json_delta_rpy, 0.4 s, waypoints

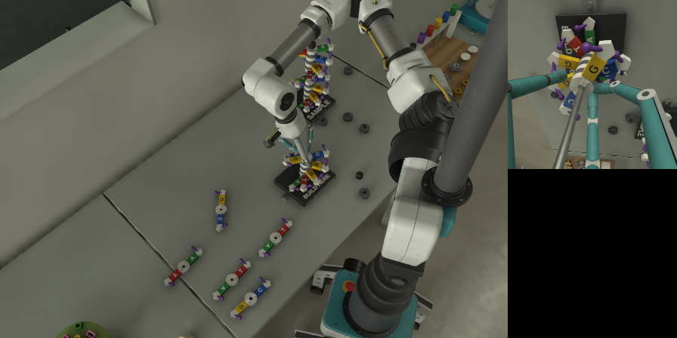R 335 -223 897, -22 -19 -96, 56 -82 4, 26, tips 0 -46 200, 5 3 200, -5 3 200. Base. Camera 152 492 1936, 24 -49 -84, -93 -37 -6

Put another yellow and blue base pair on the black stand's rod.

{"arm": {"position": {"x": 6.5, "y": -2.3, "z": 12.9}, "rotation": {"roll": 0.1, "pitch": 0.1, "yaw": -0.3}, "grip": 0.13, "thumb": {"thumb_x": 0.0, "thumb_y": 0.2, "thumb_z": 0.0}, "index": {"index_x": -0.2, "index_y": -1.5, "index_z": -0.5}, "middle": {"middle_x": 0.6, "middle_y": -1.2, "middle_z": -1.3}}, "base": {"forward": 0.1, "left": -0.1, "turn_left": 0.0}}
